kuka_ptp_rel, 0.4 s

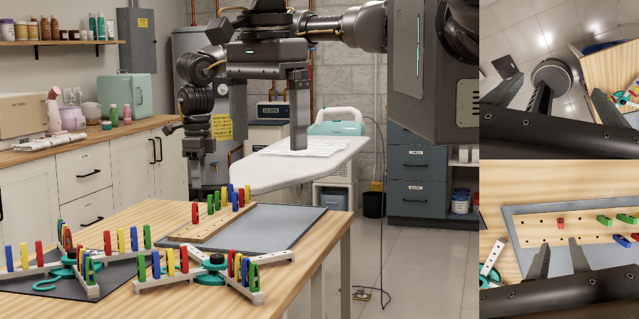R joints 95 50 -117 81 -67 6 -47, 545 -464 132, 1 0 -100, -20 -98 0, 31. L joints 136 48 -120 136 -73 25 -149, 383 311 355, 0 0 -100, 60 -80 0, 110. Torso joints 840. Base. Camera 400 1124 469, 2 -98 -17, -100 -2 -3

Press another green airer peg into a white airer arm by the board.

R: PTP_REL {A1 -3.20, A2 4.91, A3 -0.96, A4 -9.71, A5 2.74, A6 3.09, A7 -5.85}
L: PTP_REL {A1 -0.06, A2 -0.03, A3 -0.03, A4 -0.12, A5 -0.01, A6 -0.01, A7 -0.11}
